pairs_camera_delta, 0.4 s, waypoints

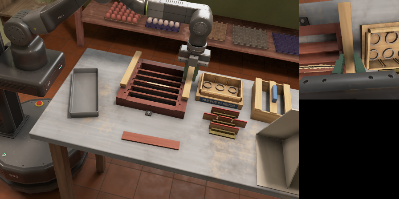R 154 -87 1203, -9 75 65, 97 21 -11, 23. Base. Camera 808, 8 -72 -69

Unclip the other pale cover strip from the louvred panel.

position x=-1 y=+1 z=+0 rotation rx=+0.1 ry=+0.0 rz=-0.1 grip=+24 | base forward=+0 left=+0 turn_left=+0.0
